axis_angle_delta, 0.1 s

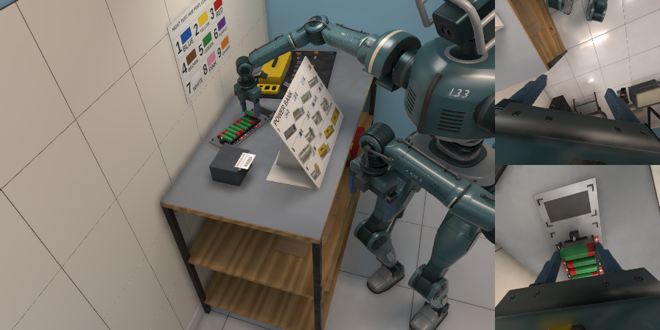R 305 -684 54, 0 0 -100, -25 97 0, 64. L 411 67 223, 0 0 -100, 0 100 0, 110. Base. Camera 973 539 1044, -33 -66 -68, -83 54 -13

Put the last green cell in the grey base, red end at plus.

right position: -0.1 0.0 -0.3; gripper: 5.7
base: 0.0 0.0 0.0
